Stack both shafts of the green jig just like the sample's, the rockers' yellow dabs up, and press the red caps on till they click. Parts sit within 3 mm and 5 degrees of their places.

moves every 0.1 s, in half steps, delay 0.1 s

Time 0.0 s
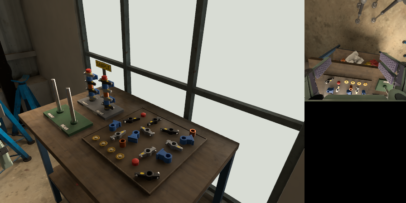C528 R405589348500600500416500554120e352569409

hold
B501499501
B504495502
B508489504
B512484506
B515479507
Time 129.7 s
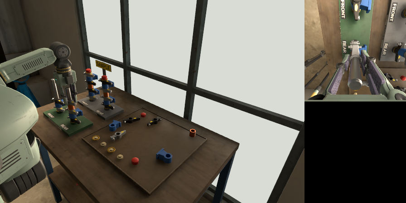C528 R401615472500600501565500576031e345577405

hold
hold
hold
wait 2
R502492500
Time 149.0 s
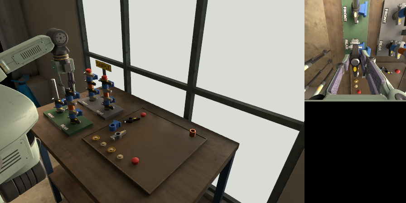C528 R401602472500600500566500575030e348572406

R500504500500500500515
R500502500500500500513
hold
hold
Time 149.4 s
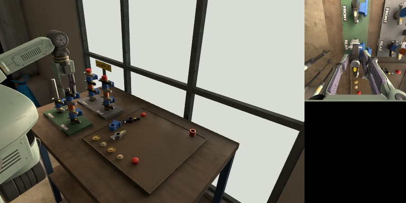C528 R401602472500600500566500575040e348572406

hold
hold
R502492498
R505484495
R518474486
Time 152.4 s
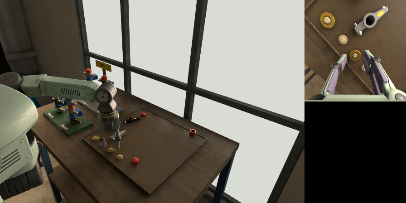C528 R459644423500600500598500521047e369580427

R500522500
R500512500500498500500
hold
hold
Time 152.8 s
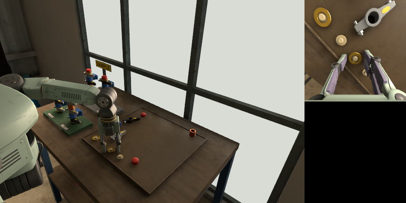C528 R459647423500600500598500522047e369581427

R500500500500500500484
hold
hold
hold
hold
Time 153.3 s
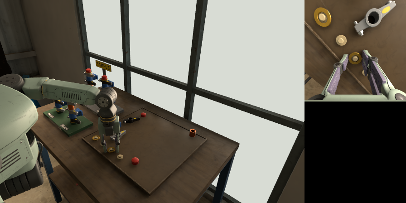C528 R459647423500600500598500522034e369581427

hold
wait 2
R500492500
R500482500
R498464502
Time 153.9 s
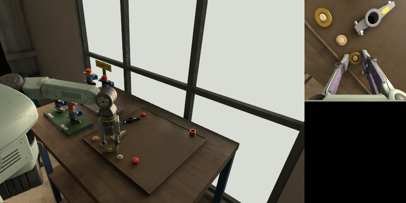C528 R459645423500600500598500521034e369580427

R493446509
R481426523e482484482
R466412535500496500500e472482473
R450406549498484500500e461478465
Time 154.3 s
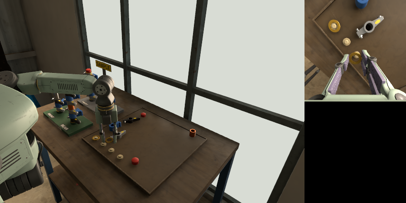C528 R455630428500600500597500523034e365576423

R435410557498474500500e459478459
R425414564498468500500
R420418567498464500500
R416422567498464500500
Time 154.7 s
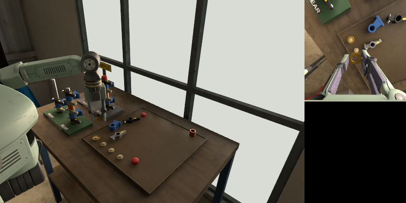C528 R443614439501600499592499540034e358573416

R412428568500464502500
R412432568500464502500
R410436568502466502500
R406444568502468504500
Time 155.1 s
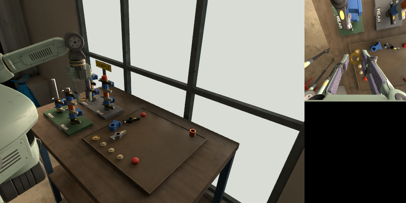C528 R422597455502600499576500565034e352567406

R402452571502472504500e496500497
R416474565502484504500e497514510
R431494557e499516510
R457504540
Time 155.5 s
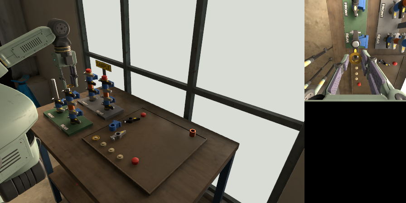C528 R404590469501600500567500574034e352568407

R475506525
R491504511
hold
hold
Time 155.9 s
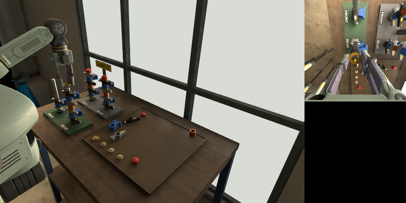C528 R401591472500600500567500574034e352569407

hold
hold
R500508500
R498518500
R498526502
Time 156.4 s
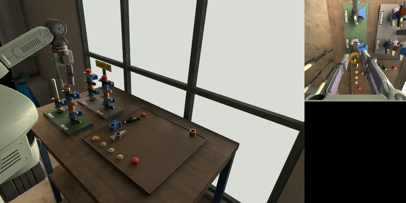C528 R401592472500600500567500574034e351569407

R500528502
R502526500
R500522498
R498514500
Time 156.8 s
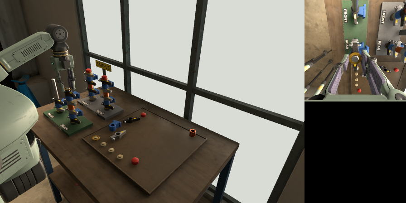C528 R401597472500600500567500574034e349572407

R500506500500500498514
hold
R500500500
hold
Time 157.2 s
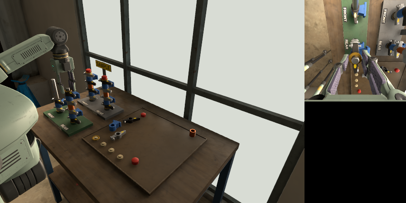C528 R401599472500600500567500574043e349573407

hold
hold
R502494500
R506484497
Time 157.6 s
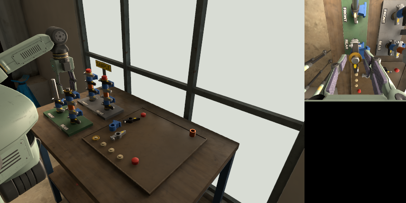C528 R401598472501600500567500574048e349572407

R520476485
R539472471
R564480452
R587494437
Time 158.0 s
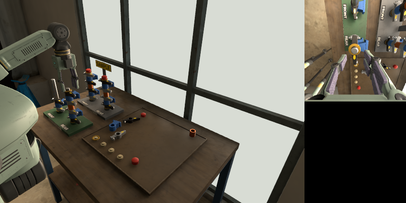C528 R409593466500600500567499574048e351568406

R598516427
R603530424498500500495
R601540425e520494518
R601548425e525498525
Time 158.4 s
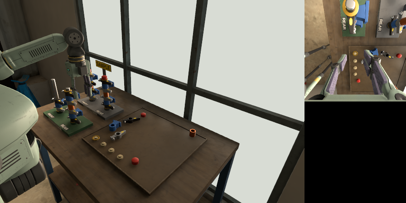C528 R430599450499600500567500574043e355565408

R600554427e530518543
R598558429e539526552
R598562429e549524554
R598564427e560528559
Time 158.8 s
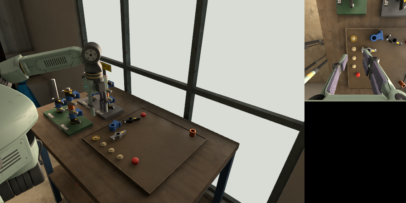C528 R451611434499600500567500574043e365568418

R594564430500498498500e567520554
R598568429e582524556
R596564431e594528555
R596562431e601520546
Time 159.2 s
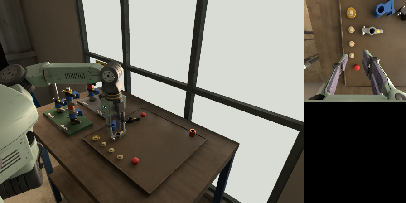C528 R471625419499600500566500575043e383573430

R585552439e592504529
R570542449e579498518
R546528468
R528516484
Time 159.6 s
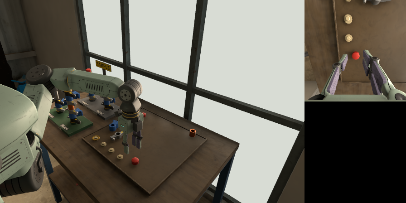C528 R486634408499600500566500575043e400573434

R511506495
hold
R500500500
hold
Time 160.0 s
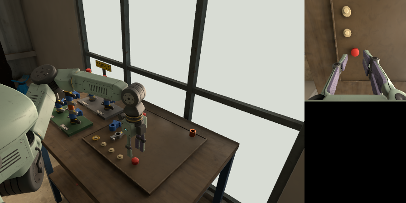C528 R488635407500600500566500575043e401573434

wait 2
R500522500
R500544500
R500550500
R498544500
